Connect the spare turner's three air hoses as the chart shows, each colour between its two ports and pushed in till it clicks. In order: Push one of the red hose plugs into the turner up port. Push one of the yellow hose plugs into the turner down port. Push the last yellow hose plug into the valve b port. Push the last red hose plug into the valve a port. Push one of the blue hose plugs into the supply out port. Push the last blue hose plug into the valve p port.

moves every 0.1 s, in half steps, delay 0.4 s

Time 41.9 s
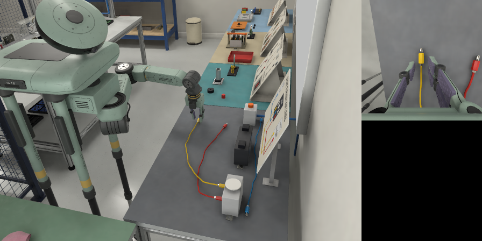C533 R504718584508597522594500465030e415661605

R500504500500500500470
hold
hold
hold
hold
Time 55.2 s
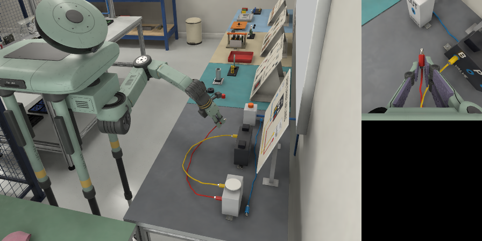C533 R527703549543586527553500415013e441651599

R490504436497538511500
R491510438498538515500
R493512439497536518500
R495518442498534520500
R499524444501534521500
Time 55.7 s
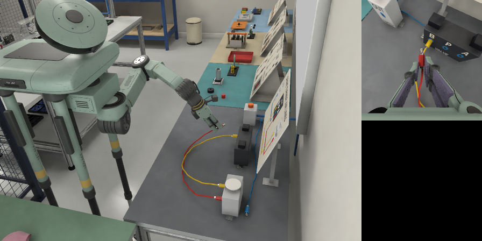C533 R523700533550586511520501402013e440652600

R508532455502532520500
R517536466502530520500
R518534480502522515500
R516528488503514510500
R510514497502506503500
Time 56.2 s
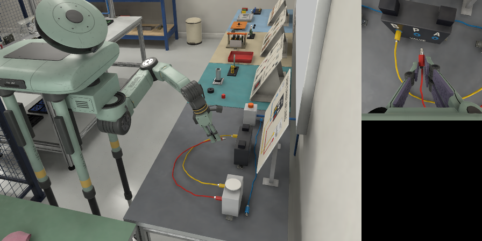C533 R522704517536593496488500401013e452654596

hold
hold
hold
R514500496
R527500491500502500500
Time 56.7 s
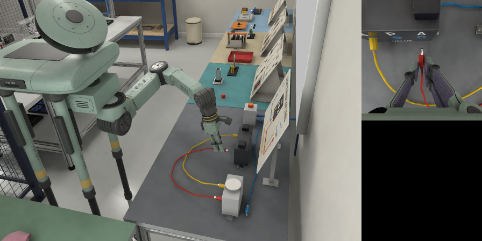C533 R526711512523597493470500405013e462657592

R527500491
R519500493
R514500496
R514500496
R514500496
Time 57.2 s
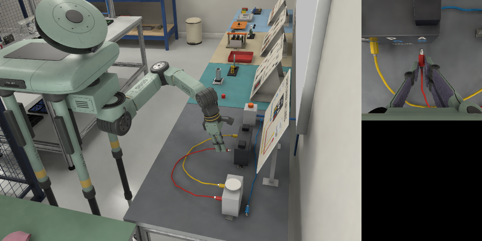C533 R528711511523597493470500405013e463657590

R514500496
R517502494500500496500
R520502495
R517502494497500495500
R520502495497500495500
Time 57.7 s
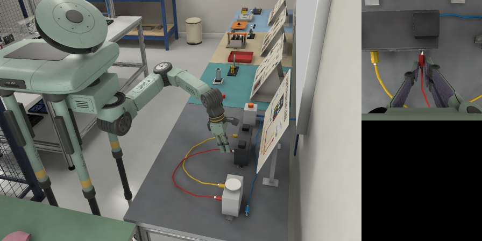C533 R532711510523597493469500405013e467657588

R520502495
hold
R517502494
hold
hold
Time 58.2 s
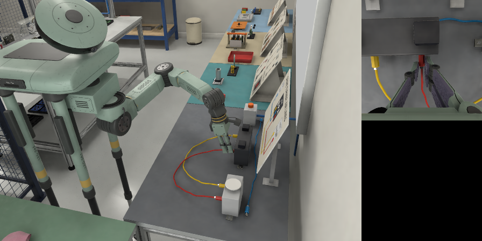C533 R535712509524597492469500405013e468657588

R508500498498500497500
R498500501500500500500
hold
R498500501
hold
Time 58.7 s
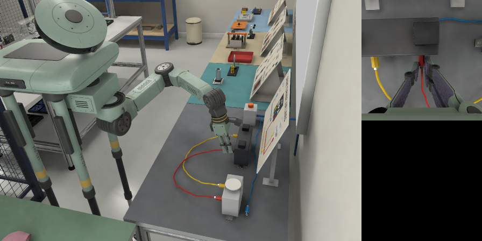C533 R535711509523597493469500405013e469657587

hold
R498500501500500500517
hold
hold
hold
hold
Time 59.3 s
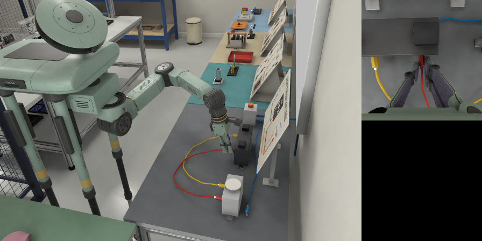C533 R535711509523597493469500405013e468657587

hold
R496490500
R486474504500502500500
R474458499499510494500
R464450491493520485500
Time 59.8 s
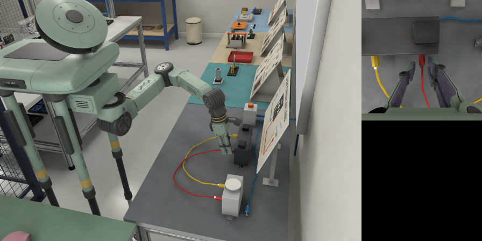C533 R535711509523597493469500405030e468657587

R461450474490528480500
R463460454490532480500
R464470437489534481500
R470480431488532484500
R470482427488534484500
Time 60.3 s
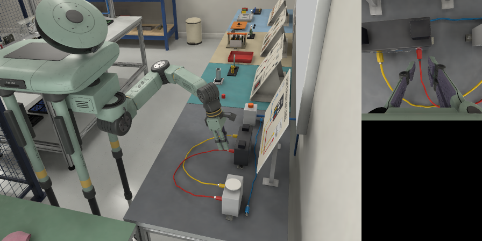C533 R529703509528595489462500407030e463655591

R469484425487536487500e520536495
R468484428489536490500
R468484428490538492500
R468484428492540495500
R469484425495542499500
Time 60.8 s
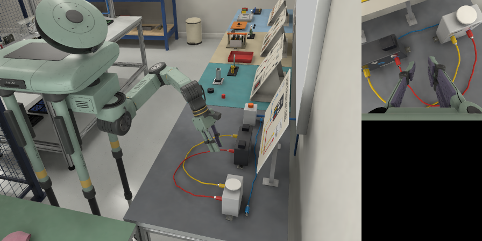C533 R520695493537588470436501423030e461659592

R473486428501540502500
R476486426507540503500
R481486425509538504500
R488486423512536504500
R500490427516534504500
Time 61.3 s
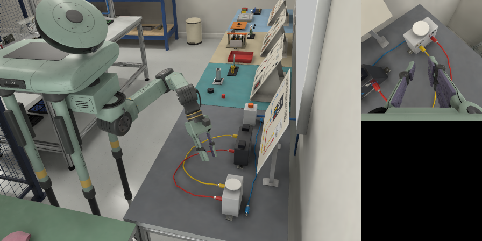C533 R512691474528583451413500450030e470665587

R512492427521534504500
R530494433522532501500
R545498443523532500500
R559502455525530499500
R566506467524528497500
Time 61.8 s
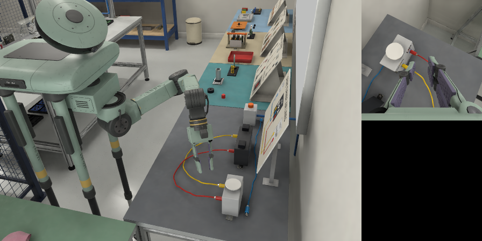C533 R508688454508588454401500483030e488658568

R572508475525528494500
R577508477526528493500
R582516474522522494500
R588530472
R582538476502502496500
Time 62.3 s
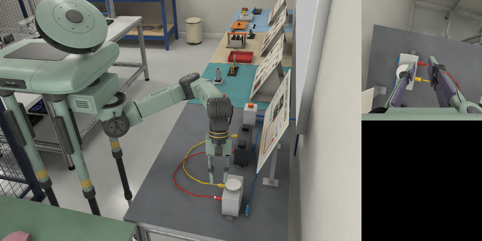C533 R520687439496597474401499513030e500651540

R562540486
R535530493
hold
R505504501
hold
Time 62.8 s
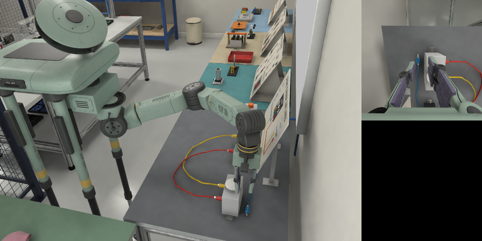C533 R541693432495599489404498528030e503651517

hold
hold
R508516505507500503495
R513532511514502508500
R508550509522502513500
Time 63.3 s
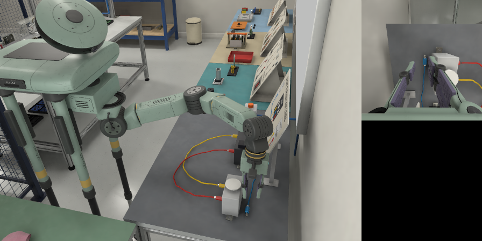C533 R546697431497599489404500528030e504653515

R499558510524502513500
R492560507520502509500
R491560508515500505500
R491556505508500502500
R493550504
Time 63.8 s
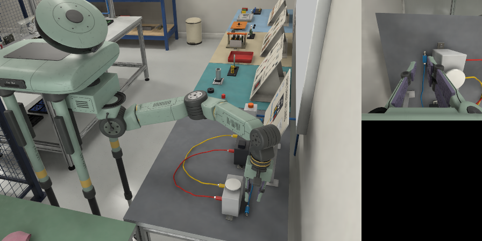C533 R548705433490599500405490528025e504655509

R495540503
R496528505
R497516502
hold
R500500500
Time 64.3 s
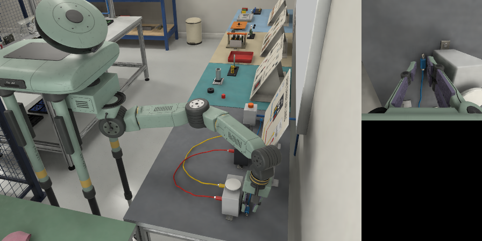C533 R546719435486599509405484528025e505662504

R500500500500500500475
hold
hold
hold
hold
hold
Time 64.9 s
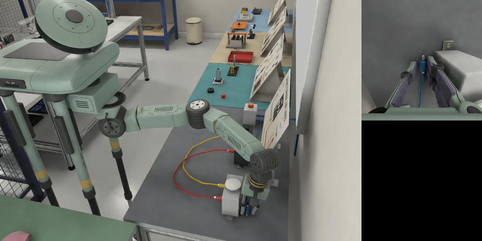C533 R545722435486599509405484528024e505664506

hold
hold
R498498485
R498496469
R497496457
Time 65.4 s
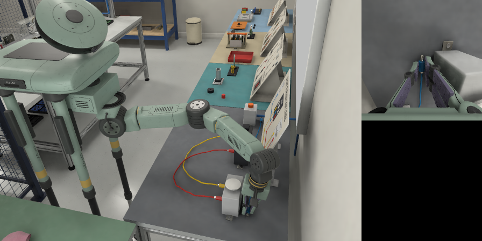C533 R545722435486599509405484528013e505664506

R499500456500498500500
R499502456
R500502461499498498512
R498500478499500498500
hold
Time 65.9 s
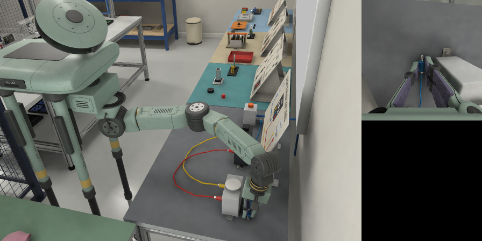C533 R545722430486599509405484528013e504664500

hold
R502498499
R502488499497500499500
R500478500492500498500
R501476506482500497500
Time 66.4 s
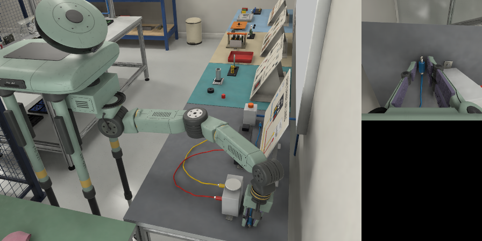C533 R544722422486599509405484527026e502665491

R502480511474500495500
R503486517468498494500
R502492520468498494500
R503496517474498495500
R503498512482498497500
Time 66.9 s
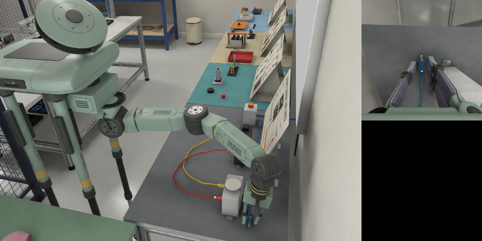C533 R545718422488599503405487528025e503663497

R501498506490498499500
hold
hold
hold
R501516502
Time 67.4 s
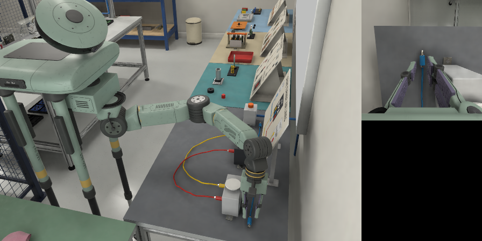C533 R545716426493597478404500528025e506666518

R502530503500498500500
R500534504500496500500
R501526502
R501514502
R500504500
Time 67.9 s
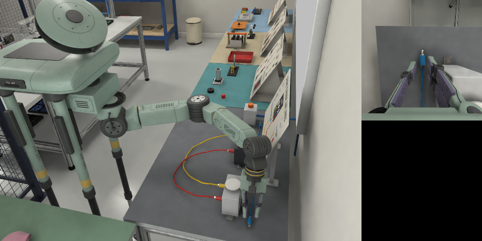C533 R546717427494597477404500527025e506666520

R500504500500500500475
hold
hold
R503504501500500500500
hold
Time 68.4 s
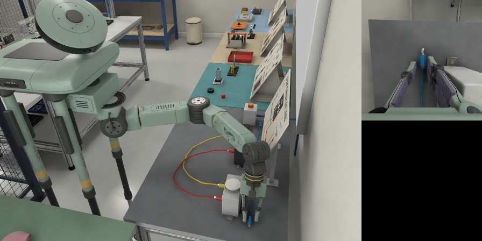C533 R546722427494597476403500526025e506669521

hold
hold
hold
hold
hold
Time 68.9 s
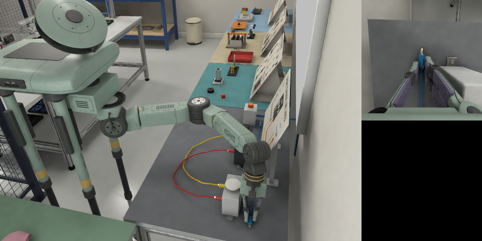C533 R546722427494597477403500526013e506669520

R500482500
R500458500
R500426500
R500404500
R500392500
R496392500498498501500
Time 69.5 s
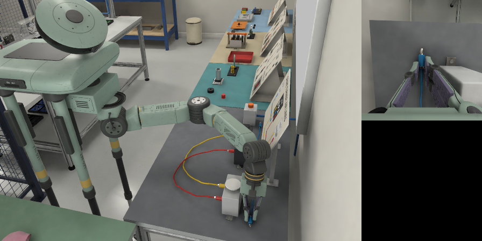C533 R546720427494597476403500526013e506668521

R488388503495494503500
R476394507492488502500
R466394509489486502500
R457398510488486503500
R452402513488486503500
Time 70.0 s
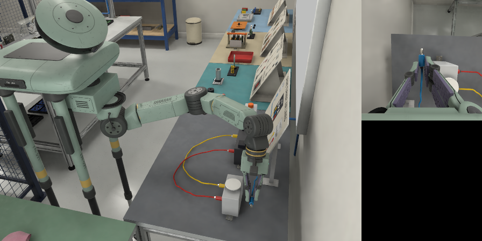C533 R545693427494597475403500525013e504656518

R443406514488486503500
R434414514489486502500
R428418516489486502500
R422424517489486502500
R417430517490486503500e486490534
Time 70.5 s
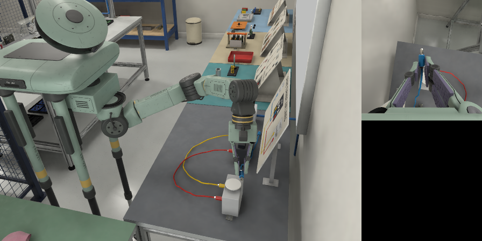C533 R534666430497593465401501512013e500644526

R411434519489486502500e492500528
R411438519489486502500e485490530
R408440518489486502500e487488522
R407440516491486501500e491490512
R408442518491484501500e484478512
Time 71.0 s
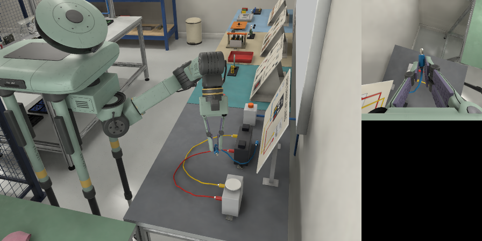C533 R513645435502589455400501498013e495636537

R409444520493484500500
R408444525493484500500e478470511
R411450535493484500500e485482507
R427470558493484500500e484496531
R451494581495484499500e478510560
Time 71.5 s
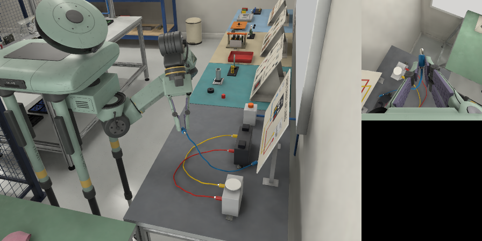C533 R489629440509585448401500483013e491632543

R481518596496482500500e473530587
R510540597496482500500e473550591
R526552594498484501500
R534556594500482500500
R533554593500482500500e456566585
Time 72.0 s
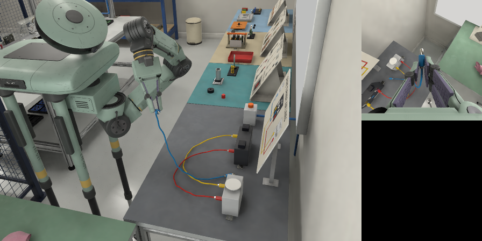C533 R470621455519581444405501468013e485628552

R533554593502482499500e437562589
R534556594503482501500e421560590
R531556591504482502500e418556577
R531556591504480502500e426562563
R530554592504480502500e421558555
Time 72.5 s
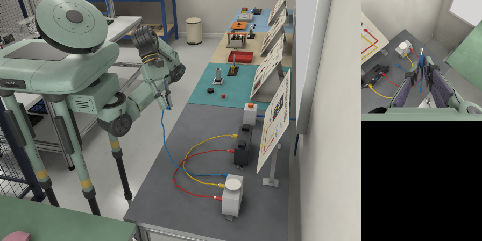C533 R477635480529579446412500453013e477646576

R532556595505482504500e402550555
R531556594507482503500e403544545
R533556593507482503500e404538535
R533556593508482505500e413536527
R533552590506484506500e420524518
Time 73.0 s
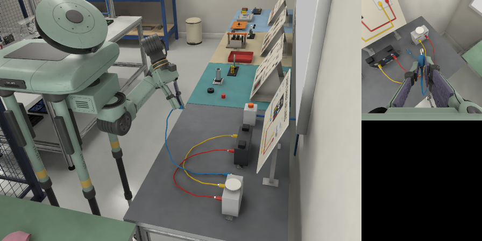C533 R486650505536581453421499438013e456663596

R538552589506482506500
R541554592509482506500e449524508
R544554588509484506500e445502505
R548554588509484506500e455494504
R553554587507482508500
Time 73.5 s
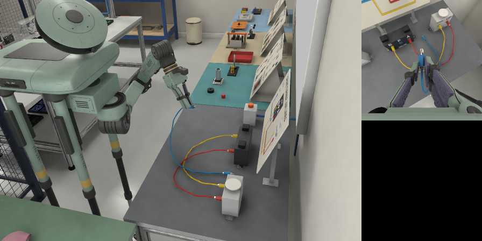C533 R495665530539585463432499427013e432674604

R556552581507484508500
R559552579508484509500
R564552576508484509500
R570550572508484509500
R573548570508484509500
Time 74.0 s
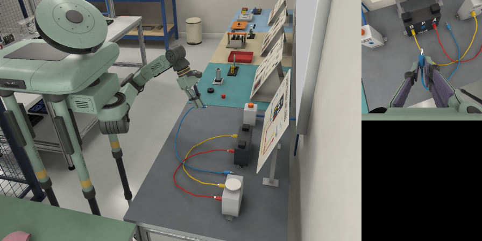C533 R507680553537589473443499418013e421678606

R575546569508484509500
R577548570508484509500
R577550566508486509500
R578552556507486508500
R574552542507486508500
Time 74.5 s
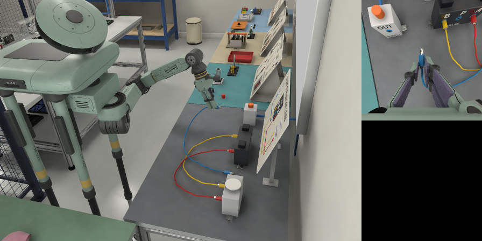C533 R525694573531594483455499411013e427679605

R560546522506490506500
R542536503504494502500
R523518495503496501500
R509504495
hold
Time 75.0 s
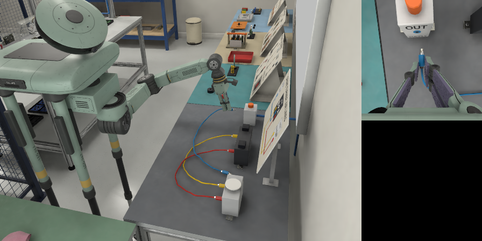C533 R544708588523597491467499406013e442677602

hold
R514500496
R525500492
R525500492
R519500496
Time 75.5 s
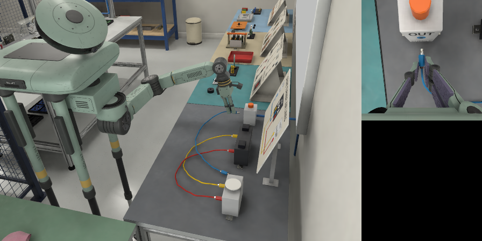C533 R548711588523597493469500405013e447678600

R516500495499500498500
R516500495
R516500495
R516500495
R517500494500500496500
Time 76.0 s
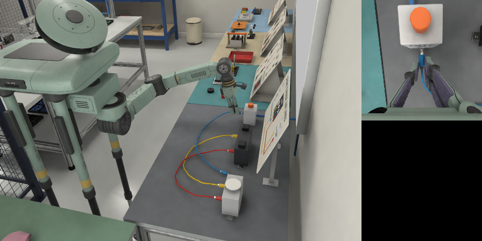C533 R553712586523597493469500405013e452677598

R517502494
R519502493499500494500
R522502494
R524502493
R519502493
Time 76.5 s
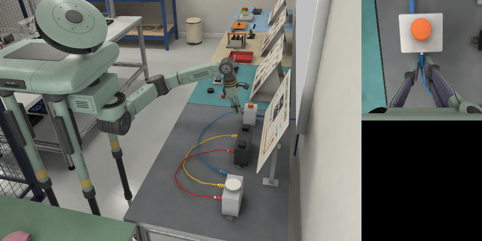C533 R556712585523597492469500405013e455676597

R517502494
hold
hold
R508502498500500496500
R500500500502500499500
R497500499
